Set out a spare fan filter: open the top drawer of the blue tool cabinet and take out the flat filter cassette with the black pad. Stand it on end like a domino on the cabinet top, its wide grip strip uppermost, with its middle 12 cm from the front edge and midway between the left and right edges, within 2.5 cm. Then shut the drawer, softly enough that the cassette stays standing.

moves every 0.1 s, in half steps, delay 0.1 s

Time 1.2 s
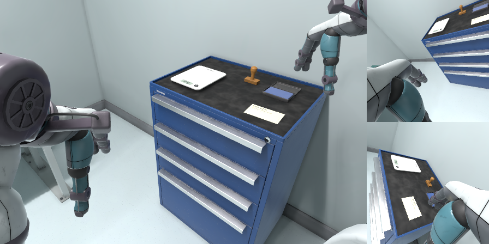C535 R583566395500600500493500600119t521486652i530630654m506630655e700530364 L459583328500600500505500400119t521514652i530370654m506370654e435611229

hold
L506510515507502497500t500497501i500503501m500504500
L512526538519506493500t500493501i500507501m500507500
L518540559529510491500t500490501i500510501m500510500
L522546569533514490500t500489500i500510500m500511500
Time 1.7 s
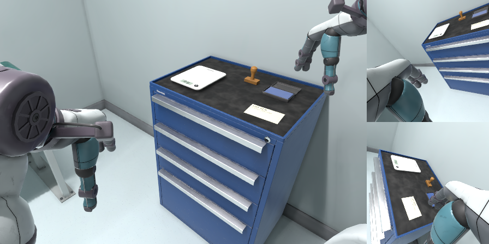C535 R583566395500600500493500600119t521486652i530630654m506630655e700530364 L461586333503600508503508400113t522509653i530376655m506375654e437615229

L526548574536514488500t500490500i500510500m500511500
L526550576537512486500t500490500i500510500m500511500
L526550576537512486500t500489500i500511500m500511500
L526550576538514488500t500489500i500510500m500511500
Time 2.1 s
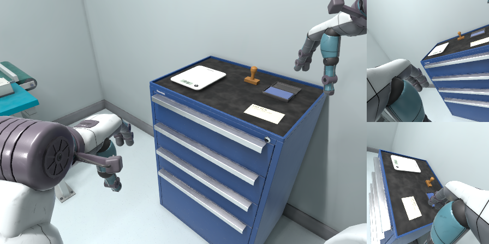C535 R583566395500600500493500600119t521486652i530630654m506630655e700530364 L467596350514594531495532405087t522496653i530389655m506389654e445629227

L527550577540514487500t500488500i500510500m500511500
L530548579540512487500t500497500i500502500m500501500
L530548579538512488500t501484499i500510499m500505499
L532548578538514488500t500501500i500502500m500502500e581582538
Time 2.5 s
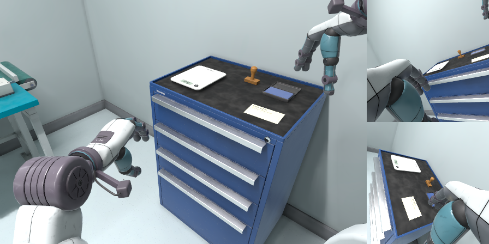C535 R583566395500600500493500600119t521486652i530630654m506630655e700530364 L473605367525581552490556418067t522485653i530398655m506398654e458646230

L532548578538514488500t500498500i500504500m500505500e586582547
L532548580537512486500t500492499i500507499m500504500
L534546579537512486500t499500500i500501500m500501500
L537544580538512488500i500499500
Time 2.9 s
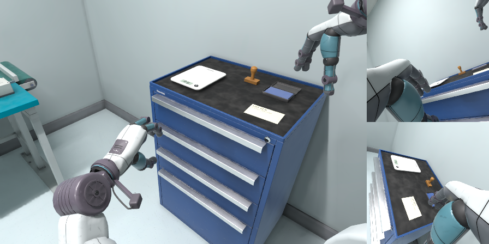C535 R583566395500600500493500600119t521486652i530630654m506630655e700530364 L480614384538563568489576436052t522477653i530406654m506403654e474662239

L537544580536514488500e601560586
L537542580536514487500t500502500i500498500
L539540581536514487500
L542540582536512488500
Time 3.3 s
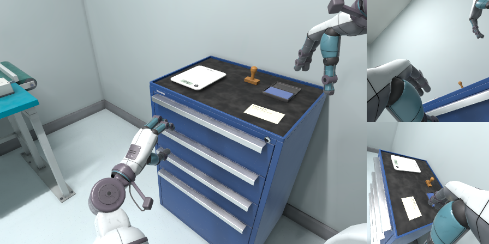C535 R583566395500600500493500600119t521486652i530630654m506630655e700530364 L489621401550539577492591459058t521481653i530403655m506402654e495674256

L542536582534512489500
L546534583534514489500e551502590
L548530582534514489500e511488575
L546530581534512487500e501482577
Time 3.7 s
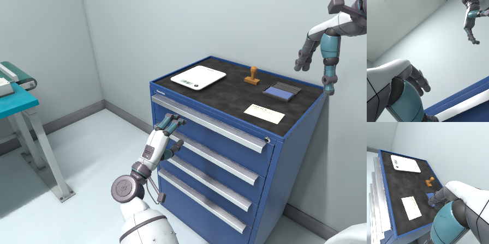C535 R583567395500600500493500600119t521486652i530630654m506630655e700530364 L498628418560513579497599485058t521481653i530403655m506402654e512678278

L549524578530510489500e519480585
L551518573521508492500
L547510561512504498500
L537504546
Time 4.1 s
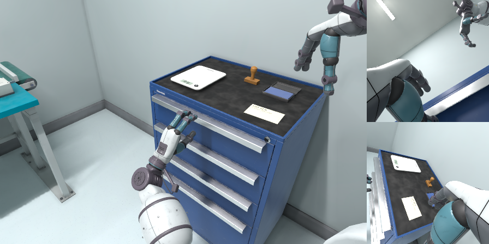C535 R583567395500600500493500600119t521486652i530630654m506630655e700530364 L509631434566493575505600505058t521481653i530403655m506402654e516674296

L523502528
L511500511498500501500
hold
hold
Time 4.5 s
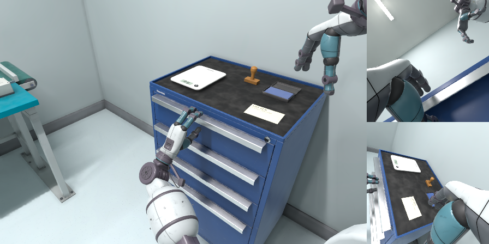C535 R583566395500600500493500600119t521486652i530630654m506630655e700530364 L513632439566493575505600506058t521481653i530403655m506402654e519672302

hold
L500500500
R500500500 Lt500498500i500502500m500502500
L502500506t500495500i500505500m500505500
L505500509
L508500510t500496500i500505500m500505500
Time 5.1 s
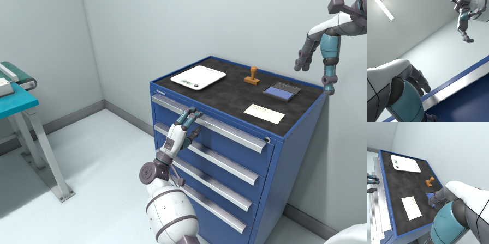C535 R583566395500600500493501600119t521486652i530630654m506630655e700530364 L513632440566493575504600505053t521478653i530406655m506405654e519672302

L507500508t500496500i500504500m500504500
L507498508t500499500i500501500m499500500
L507498508t501489498i500507499m500503499
L507500508t500499500i500501500m500501500
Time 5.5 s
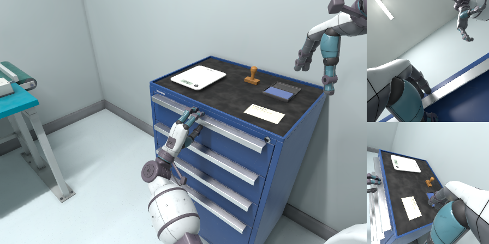C535 R583566395500600500493501600119t521486652i530630654m506630655e700530364 L515631442566493575504600505044t522473653i530411654m506409654e520671304

L507500506t500496500i500503500m500502500
L507500506t499504501i500497501m500500501
L507500508i500498500
L507502508
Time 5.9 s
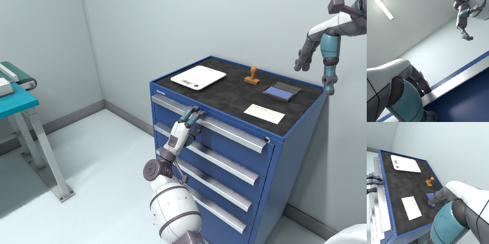C535 R583566395500600500493501600119t521486652i530630654m506630655e700530364 L516631443566493575504600505040t521472653i530412655m506410654e521671305

L500500500
hold
hold
hold
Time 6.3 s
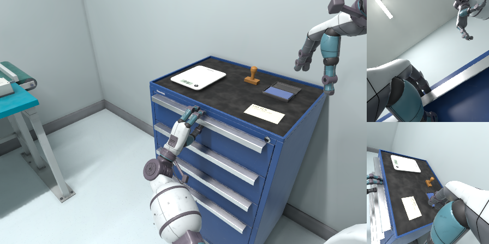C535 R583566395500600500493501600119t521486652i530630654m506630655e700530364 L516631443566493575504600505042t521473653i530411654m506410655e521671305

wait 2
Lt500499500i500501500m500502500
L500502500t500495500i500504500m500505500
Lm500505500
Lt500495500i500504500m500505500
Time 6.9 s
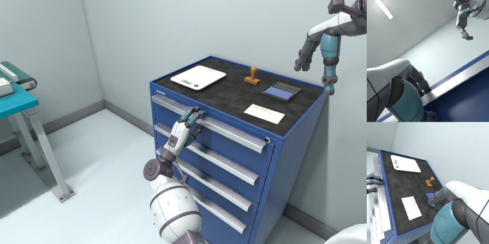C535 R583566395500600500493501600119t521486652i530630654m506630655e700530364 L516632443566493575504600505036t521470653i530414654m506414655e521671305

Lt500496500i500504500m500505500
Lt500496500i500504500m500505500
Lt500496500i500504500m500505500
Lt500496500i500504500m500505500
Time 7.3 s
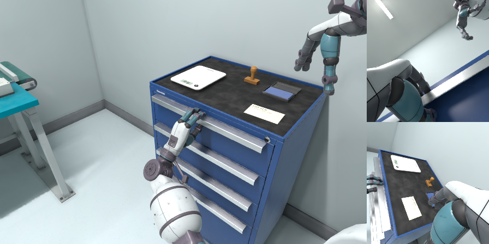C535 R583566395500600500493501600119t521486652i530630654m506630655e700530364 L516632443566493575504600505027t521466653i530418654m506419655e521671305

Lt500496500i500504500m500501500
Lt500496500i500504500
Lt500496500i500505500
Lt500496500i500499500
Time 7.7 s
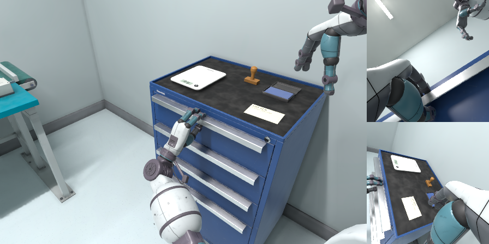C535 R583566395500600500493500600119t521486652i530630654m506630655e700530364 L516631443566493575504600505020t522461653i530421655m506420655e521671305

Lt500496500
Lt500496500
Lt500496500
Lt499496500
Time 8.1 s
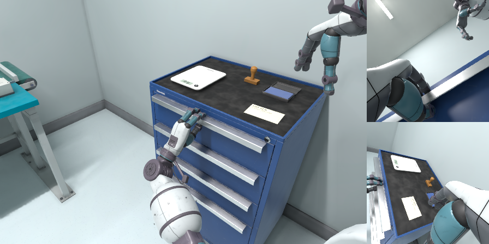C535 R583566395500600500493501600119t521486652i530630654m506630655e700530364 L516632443566493575504600505016t522456653i530420655m506420655e521671305

Lt499496500
Lt500494498i500505499m500504499
Lt502486495i500511497m500507498
Lt503479491i500516495m500509496
L499500498
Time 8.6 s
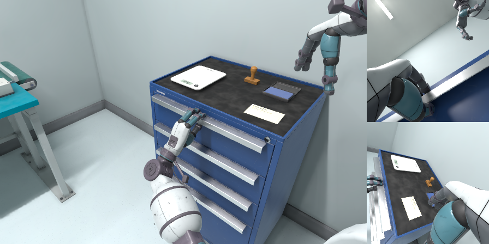C535 R583566395500600500493501600119t521486652i530630654m506630655e700530364 L516632443566493575505600506011t522453653i530422654m506421655e521671305

L489500487t502480492m501509496
L474500471
L459500454
L448500441
